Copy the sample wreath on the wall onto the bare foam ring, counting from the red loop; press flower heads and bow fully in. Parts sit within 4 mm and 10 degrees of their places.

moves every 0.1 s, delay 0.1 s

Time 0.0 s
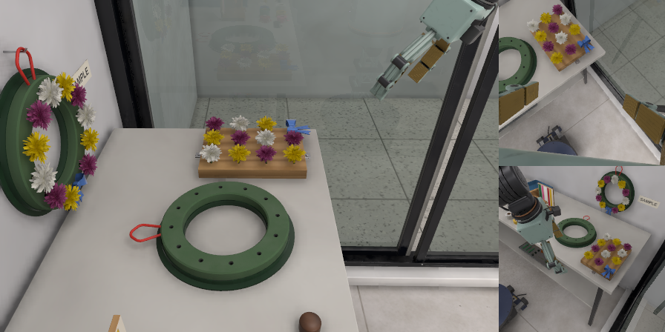C537 R586605465464591520569512571176e635430384

hold
B496500500
B485500500
B470500500
B456500500
B447500500
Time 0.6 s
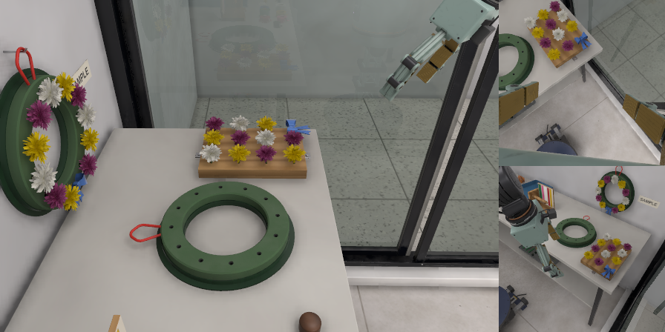C537 R596605465464591520569511571176e646430384

B443500500
B444500500
B449500501
B460500501
B473500500
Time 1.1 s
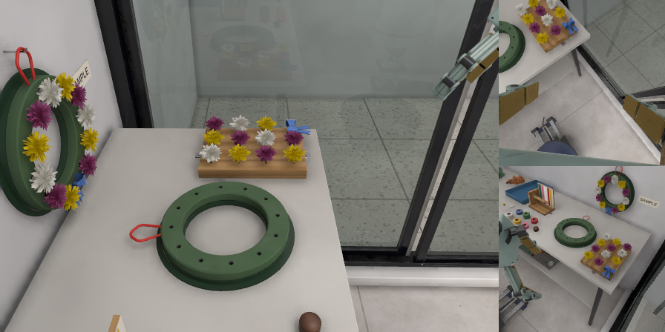C537 R623605464463591520569512571176e673430384

hold
hold
hold
hold
hold
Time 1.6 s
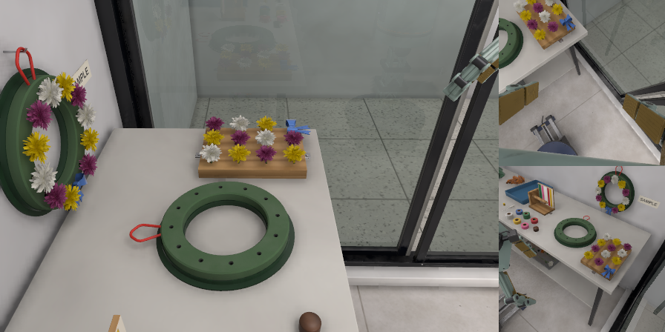C537 R626605465464591520569512571176e675430384

hold
hold
R500503500e500503500
R500509500e500509500
R500516500e500516500
R500522500e500521501
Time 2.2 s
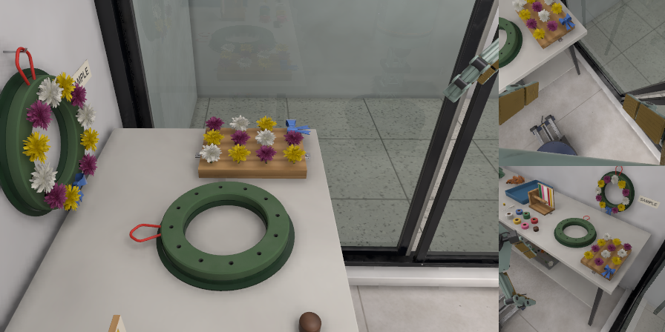C537 R626607465464591520569512571176e675434384

R500527500e499524504
R500527500e499524504
R500523500e500522501
R500520500e500521499
R500521500e500521499
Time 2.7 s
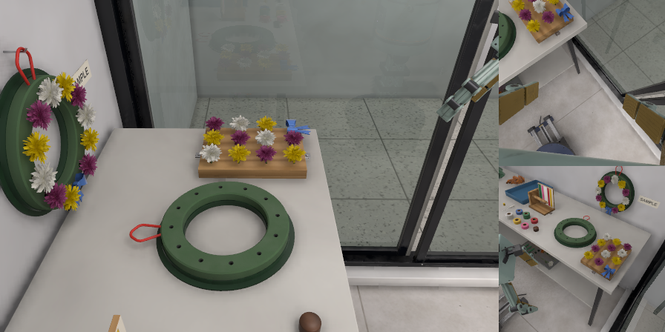C537 R626620465464591520569512571176e675445385

R500521500e500521499
R500521499e500521499
R500521500e500521499
R500523500e500522501
R500522500e500522500
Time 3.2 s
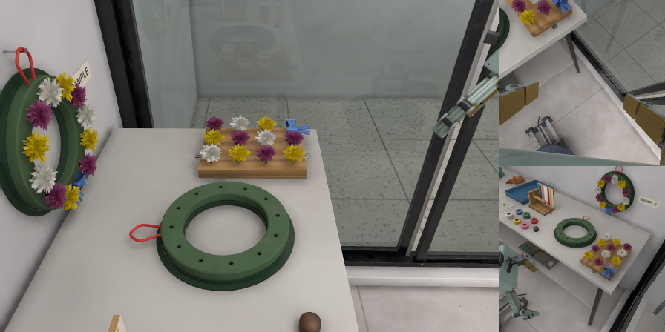C537 R626631465464591520569512571176e675457385

R500521500e500521499
R500520500e500521499
R500520500e500521499
R500519500e501520498
R500515500e502518495
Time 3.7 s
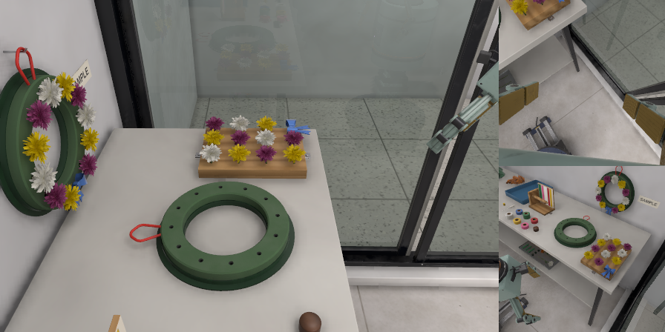C537 R626643465464591520569512571176e675467385

R500508500e501511496
hold
hold
hold
hold
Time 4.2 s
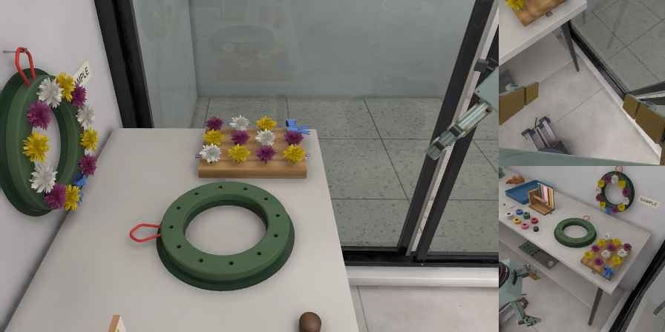C537 R626645465464591520569512571176e675470384

R499500500500499500460
R493499500502493498460
R485498500505487497460
R480497500506483496460
R480497500506482496460
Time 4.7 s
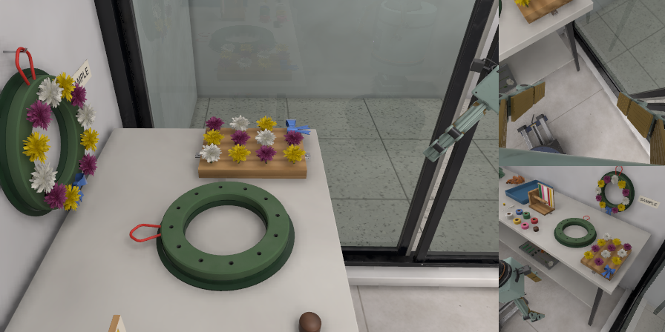C537 R622644465464591520560507579142e673470383

R481497500506482496460
R480497500506482497460
R480496500506482497463
R480496500506482497500
R480496500507483496500
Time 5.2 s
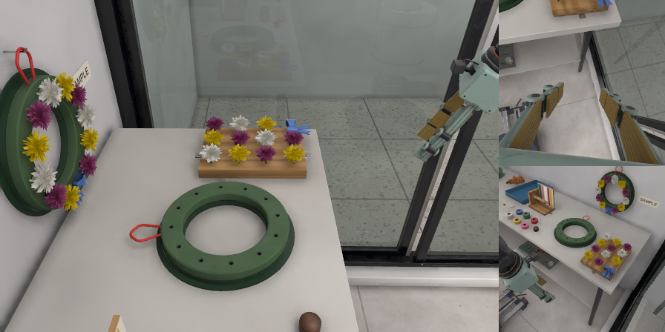C537 R611642464464592518528493596069e668471383

R480496501507483496500
R480496500506483497500
R481496500506482497500
R480496500506482497500
R480496500507482497500
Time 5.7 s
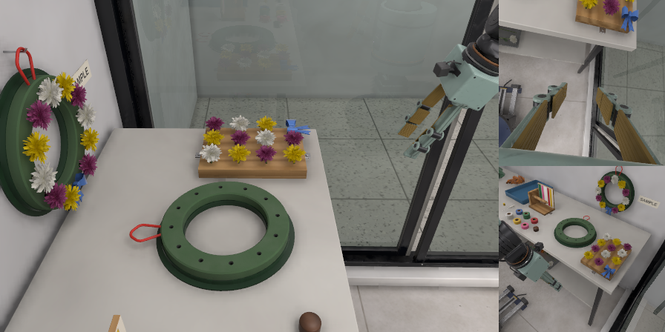C537 R600640464466592517496480598069e662472382

R480497500507483497500
R480496500506483497500
R480496500506483496500
R480497500506482496500
R479496500507482497500
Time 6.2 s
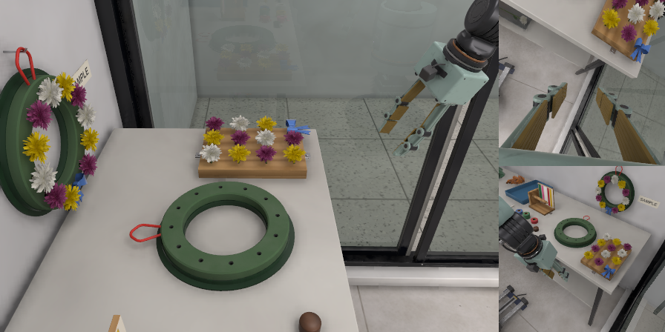C537 R591639464467593517467472590069e657473381

R480497501507483497500
R480496500507483497500
R480496500507483496500
R481497500506482496500
R480497500506482496500
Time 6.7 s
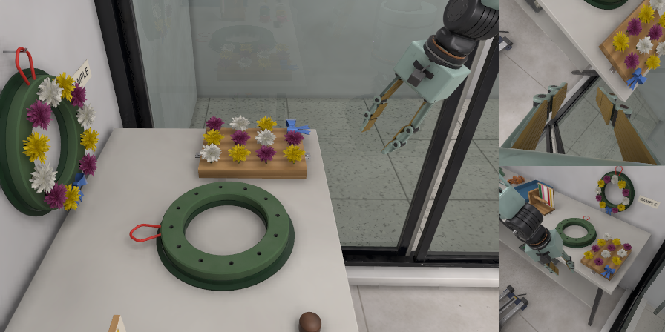C537 R581637464468593518439466572069e651474380

R480497501507483497500
R480496499507483497500
R480495500507483497500
R480496501507483496500
R479496499507482496500
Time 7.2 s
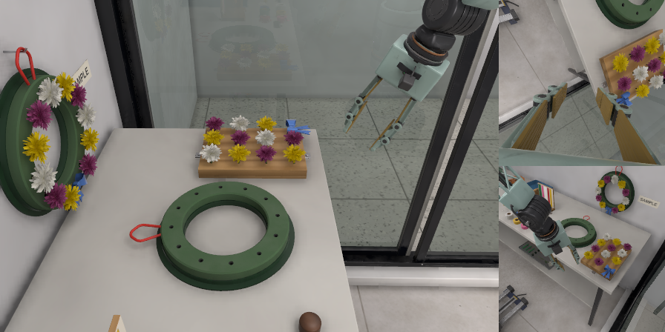C537 R570635464469593519416464542069e646475379

R480496500507482496500
R480496500507483496500
R480497500507483496500
R479497500507483496500
R480497500507483496500
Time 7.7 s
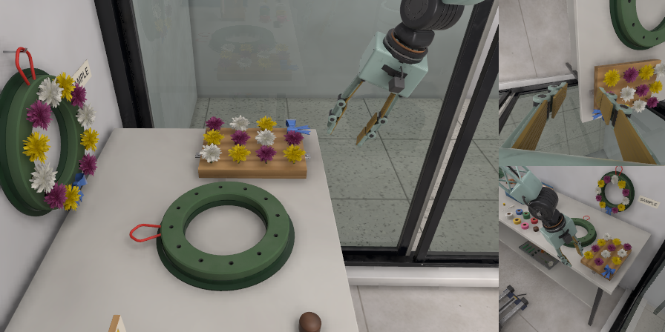C537 R560633464471593521406468512069e640477377

R480497500507483497500
R480496501507483497500
R480496500507483496500
R479496500507483496500
R480496500508483496500
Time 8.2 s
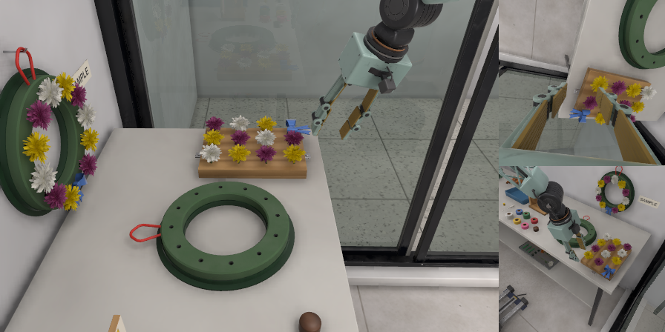C537 R550631464471593523405476479069e635479376

R480497500508483496500
R479496499508483496500
R480496501507483495500
R480497500507483495500
R479496500508483496500
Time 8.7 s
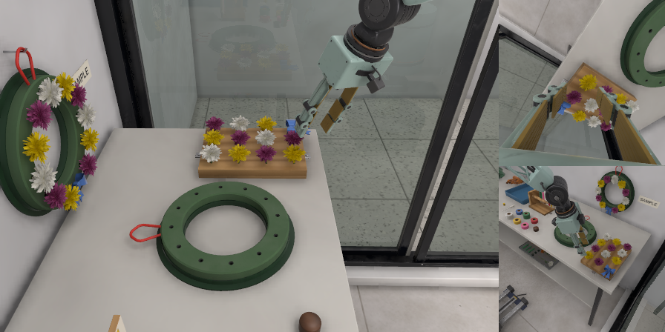C537 R538629464472592526417490445069e629481375

R481497500508484496500
R483497500507486496500
R489498500504491498500
R496499500
hold
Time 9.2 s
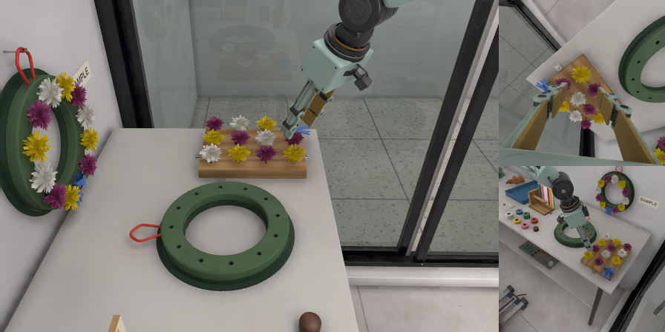C537 R532628464472591529429500430069e626482374

hold
R493505508
R485510517
R477518527
R473519532
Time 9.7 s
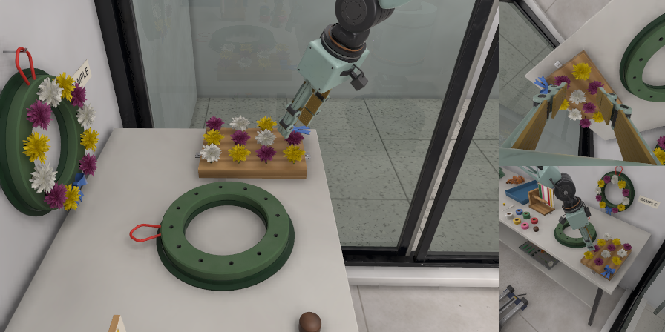C537 R526631470472592529429500430069e621488379

R470520535501501501500
R471520534
R477515527
R483511520
R491505510
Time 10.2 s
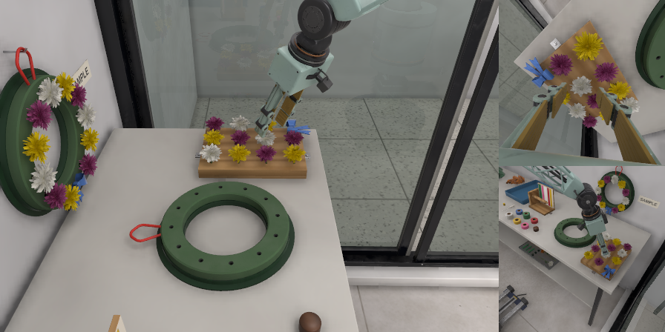C537 R514640485472592528428500430069e611503390

hold
hold
hold
R500508499
R499515500
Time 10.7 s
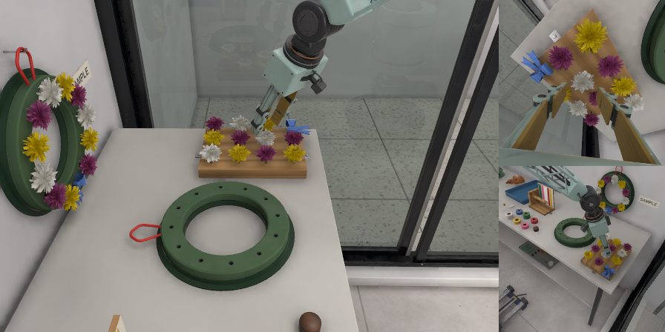C537 R513641486471591530428500430069e610503391

R499520500
R500517500
R500514499
R500512500
R500508500
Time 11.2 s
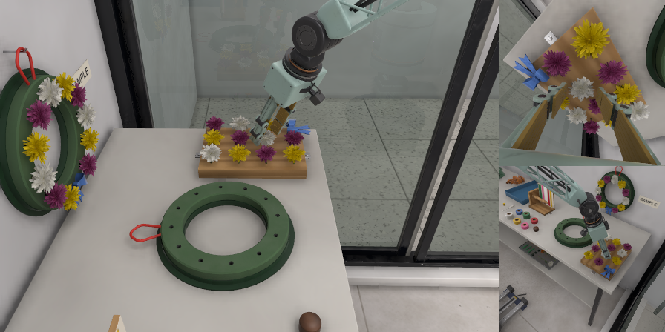C537 R513650486471591530428500430069e608507393

hold
R500500500
R500500500500500500489
hold
hold
hold
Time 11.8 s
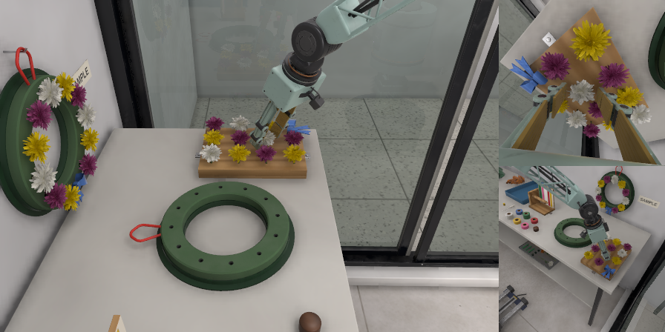C537 R513651486471591530428500430060e608507393

hold
hold
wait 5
R500489500
R500477500
R499462498
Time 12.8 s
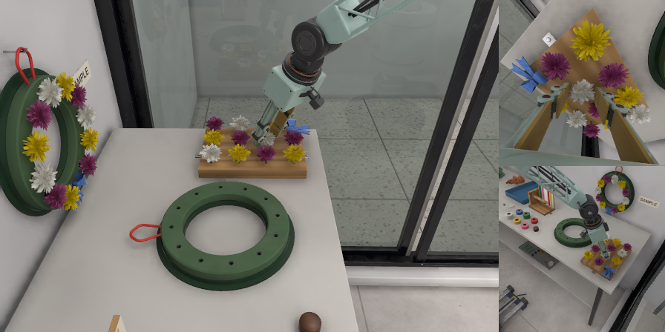C537 R513646486471591530428500430058e609505392

R496457494
R487460480499498499500
R478470466500497499500
R470486456500496499500
R468495451500495500500
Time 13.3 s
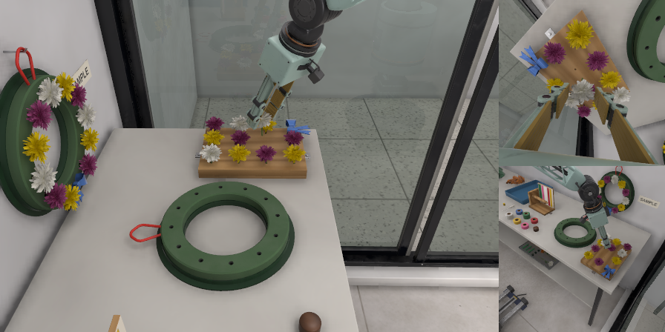C537 R505629473471591529431500428058e609498382

R467500451500495500500
R467500450499495500500
R468500450499495500500
R470503453499495500500
R475509460499495501500
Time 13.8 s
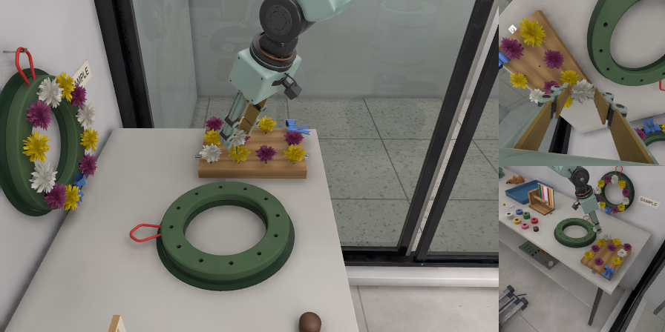C537 R490630451469591527436501423058e602496369

R481517471
R490523485499498501500
R495523493
R499516499
hold
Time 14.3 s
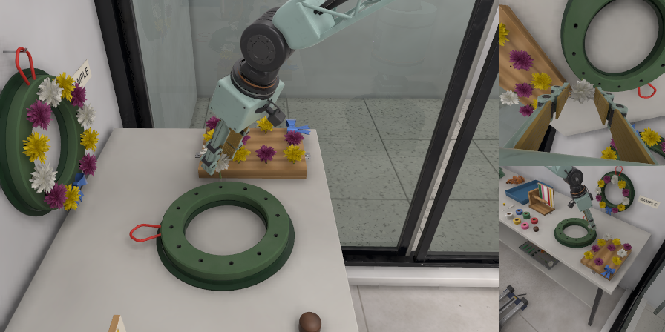C537 R483639440467591525440501420058e597500367

hold
hold
R500507500
R499513500
R499516501
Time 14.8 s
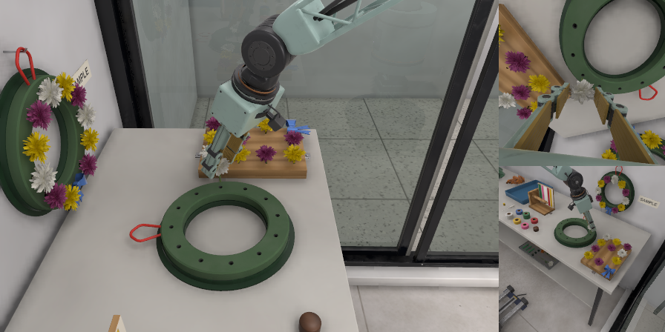C537 R483642440467591525440500420058e596501368

R500513501
R501511500
R501512500
R501508500
hold
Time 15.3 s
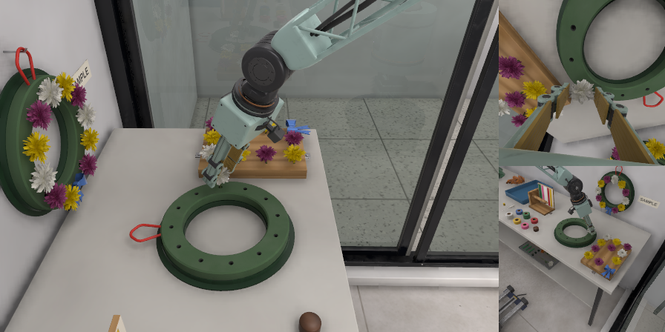C537 R483648440467591525440500420058e594503369

hold
R500500500
hold
hold
R500500500500500500511
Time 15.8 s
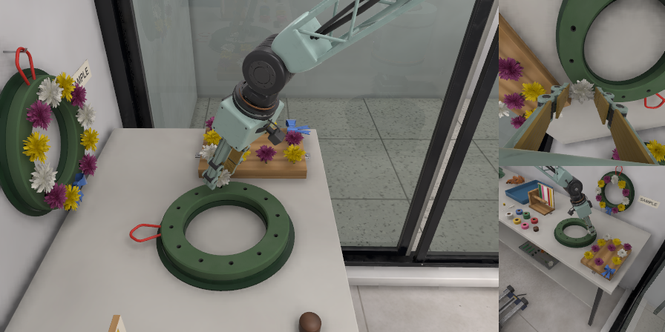C537 R483648440467591525440500420058e594503369

hold
hold
hold
R499495501
R499487501
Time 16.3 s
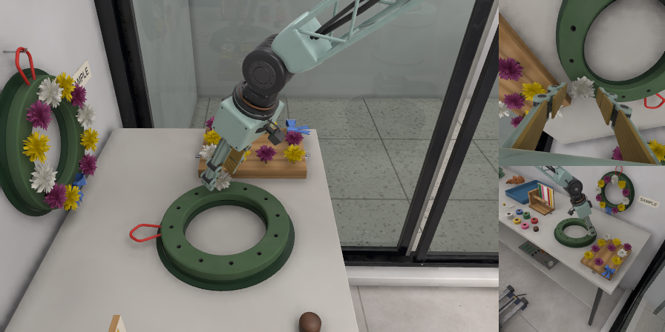C537 R483647440467591525440500420069e594503369

R497481502
R495481504
R495488505
R498494503
hold
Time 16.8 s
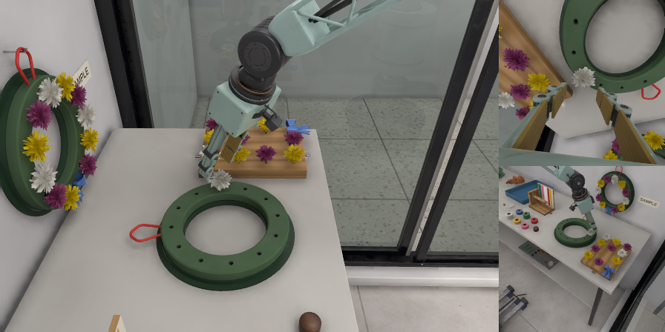C537 R482640442467591525440500420069e596501369

hold
R500500500500500500460
R499500500500500500460
R499500500500500500460
R500500500500500500460
R501500500500500500473
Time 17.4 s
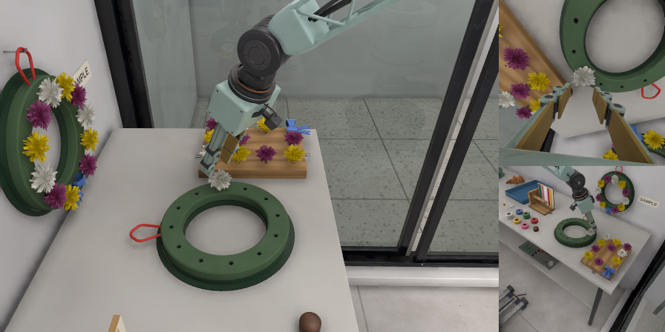C537 R481640442467591525440500420038e595502369

hold
hold
hold
R500503500
R499509500
R500513500
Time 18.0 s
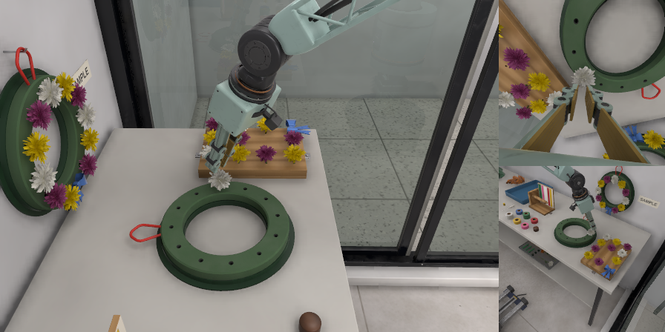C537 R482641442467591525440500420018e595502369

R500513500
R500510500
R500510500
R500511500
hold
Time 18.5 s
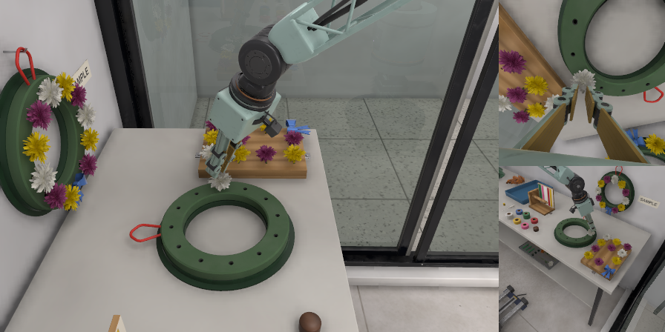C537 R482644442467591525440499420018e594503369

hold
R500499500
R499487502500500499540
R498477513501502500540
R496474527501503500540
R495487542500505500540
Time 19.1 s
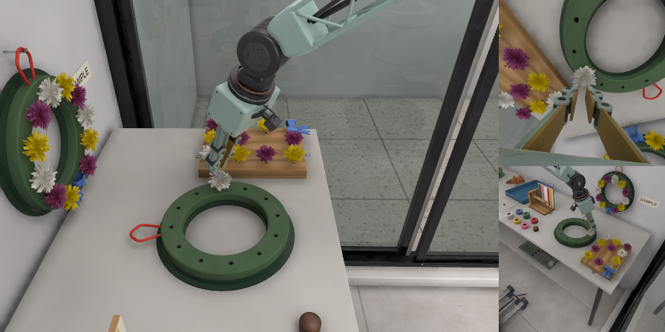C537 R481638445467591526438500421021e596502370

R493498551500506500540
R493504555501507501528
R492504555501506502500
R492505555502506502500
R493508553502505502500
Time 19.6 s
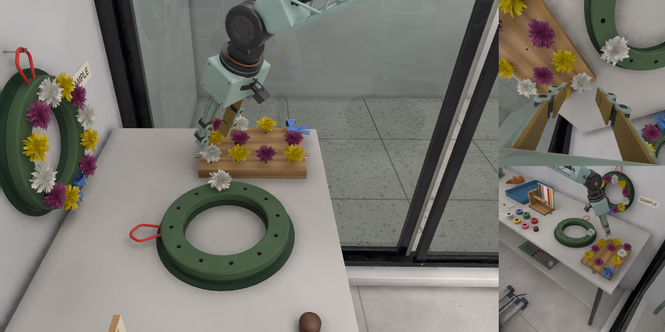C537 R477637473471591528430500428069e591517385

R495510541
R497509529
R497506515
R499503506502501501500
hold
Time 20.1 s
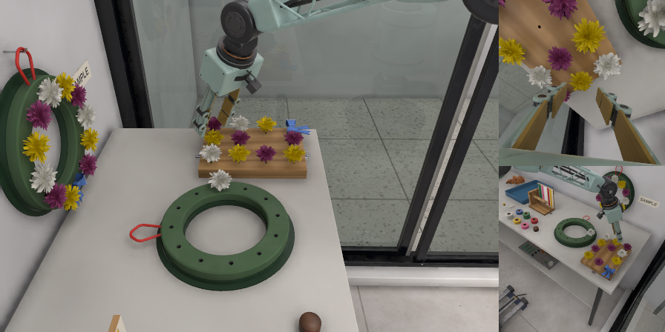C537 R475641486471591529428499430069e588527392

hold
R501508500
R501515500
R501520501
R501518501
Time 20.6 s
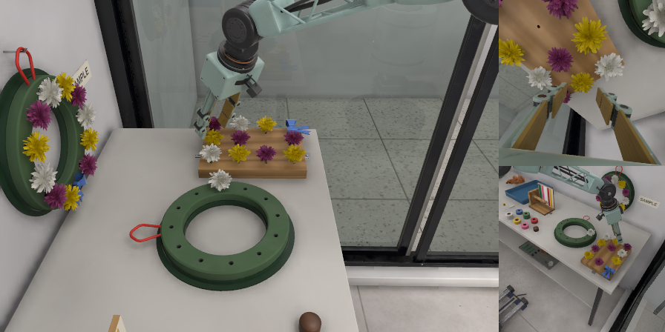C537 R476646486471591530428500431069e588528392

R501515500
R500512500
R500507500
R500503500
hold
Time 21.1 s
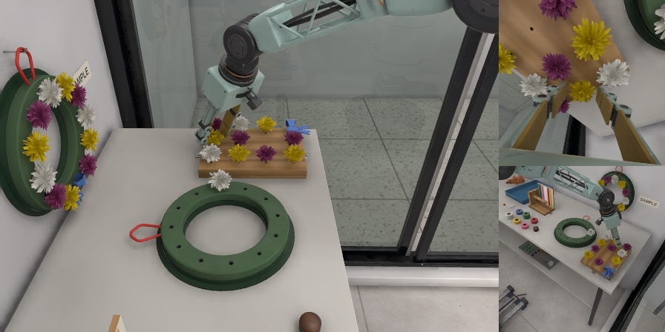C537 R476651487470590531428500431069e587530393

R500500500500500500490
hold
hold
hold
hold
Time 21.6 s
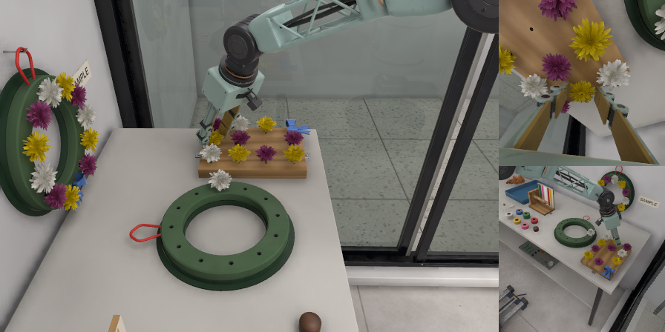C537 R476651487470590531428500431059e587530393

hold
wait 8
R500490500
R500479499
R500466499
R499462496
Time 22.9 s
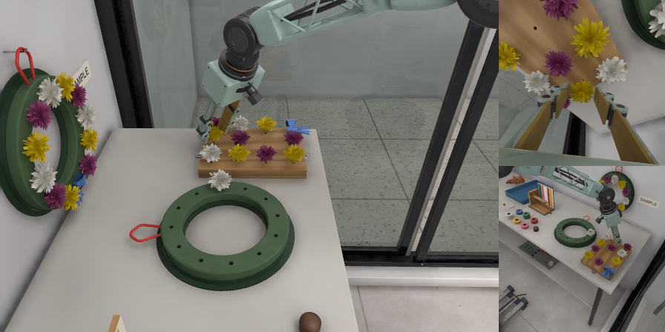C537 R476641486470590531428500431059e589527392

R496463485500498499500
R492466471500497500500
R489479458500495500500
R487491452500494500500
R487500448500494499500
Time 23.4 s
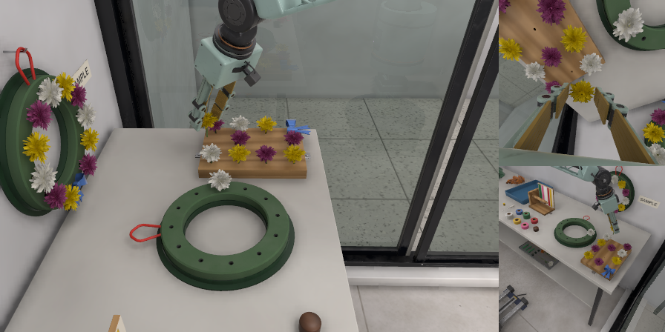C537 R472630471468590529433500426059e591515382

R486500448499494499500
R487500447499494499500
R487500448499494500500
R487499447499494500500
R487500449499494499500
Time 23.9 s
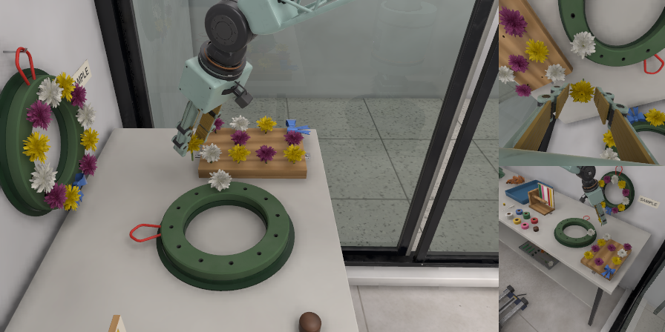C537 R465630441465590526441501419059e589507368

R487501450498493499500
R488503453498493500500
R491510463498495500500
R493517474499497500500
R497524487
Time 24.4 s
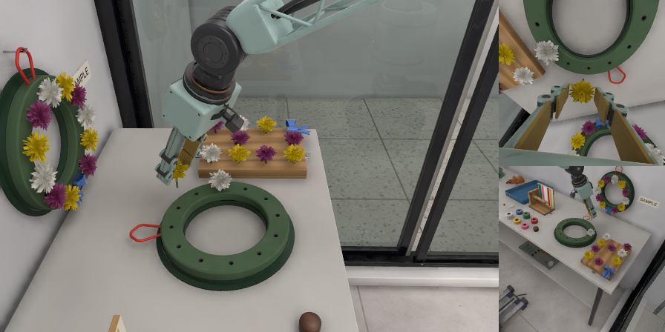C537 R460635422464590523448501414059e587505358

R499522495
R500513499
hold
hold
hold
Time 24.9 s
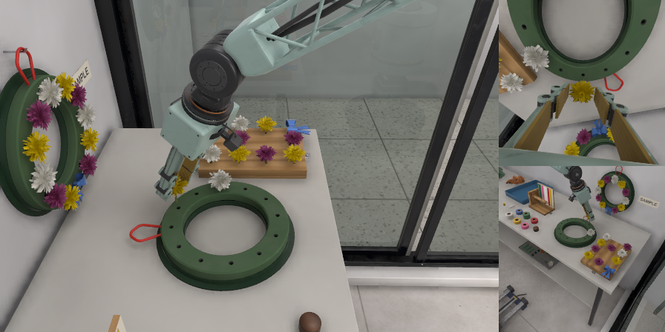C537 R460640421463590522448500414059e585507359

R501507501
R502513501
R502516501
R501513500
R499512500
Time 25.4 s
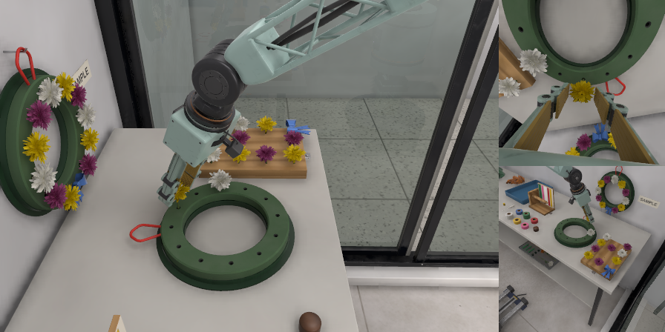C537 R460645422463590522448500414059e584509360

R498513500
R499509500
hold
hold
hold
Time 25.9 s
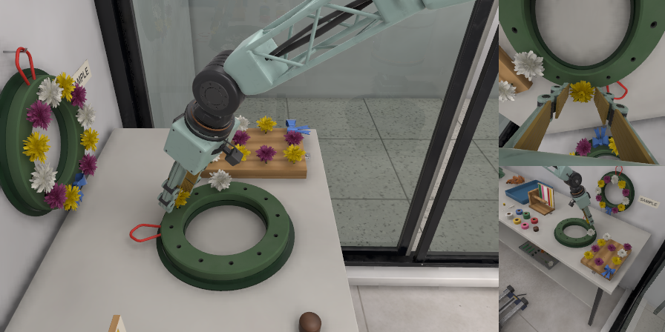C537 R460648422463590522448500414059e582510360

R500500500500500500510
hold
hold
hold
R500499500
R499491501
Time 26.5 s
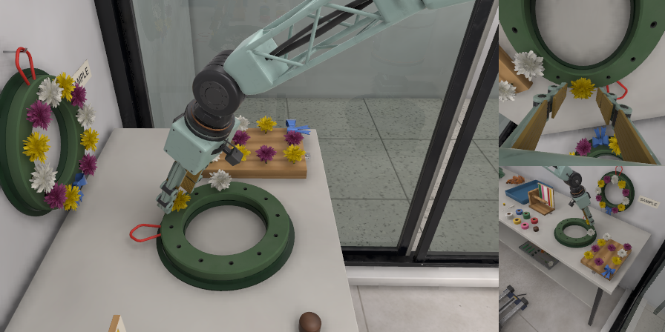C537 R460648422463590522448500414069e582510360

R498483502
R496480503
R493484504
R495491503
hold
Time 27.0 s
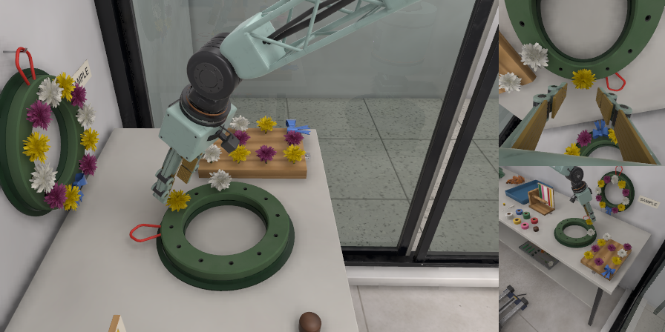C537 R458641423464591522448500414069e583509360

R500500500
R500501500500500500460
R500500500500500500460
R500500500500500500460
R500500500500500500461
